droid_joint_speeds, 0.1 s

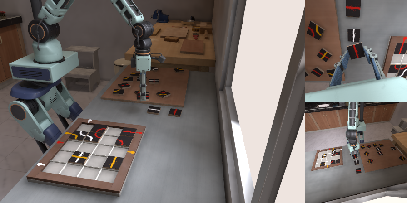R joints 2 37 -12 100 11 45 -34, 527 -91 93, 0 1 -100, 26 -97 -1, 54. Torso joints 355. Base. Camera 761 -1087 573, -17 88 -45, 98 19 2

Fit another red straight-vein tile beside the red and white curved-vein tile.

[0.42, 0.00, -0.05, 0.02, 0.02, -0.04, -0.29, 0.66, 0.000, 0.000, 0.000, 0.00]
